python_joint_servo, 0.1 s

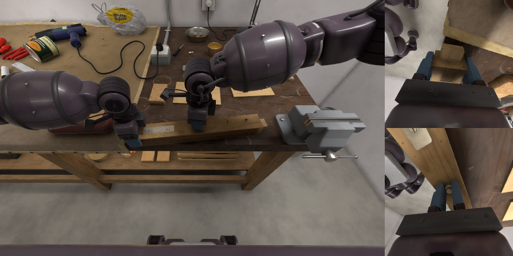R joints 101 43 -92 111 -97 71 7, 544 -16 64, 0 0 -100, 99 -11 0, 17. L joints 68 64 -66 123 70 -83 -9, 520 189 30, 0 -1 -100, 99 12 0, 60. Torso joints 175. Camera 232 0 455, 60 0 -80, 0 -100 0
right.servo_j([1.769, 0.743, -1.605, 1.933, -1.687, 1.246, 0.127])
right.gripper.move(0.017)
left.servo_j([1.186, 1.120, -1.144, 2.153, 1.220, -1.444, -0.158])
left.gripper.move(0.060)
torso.move(0.175)

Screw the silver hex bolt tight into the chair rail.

right.servo_j([1.783, 0.740, -1.629, 1.929, -1.679, 1.224, -0.382])
left.servo_j([1.184, 1.119, -1.143, 2.153, 1.217, -1.441, -0.152])
left.gripper.move(0.050)
torso.move(0.176)
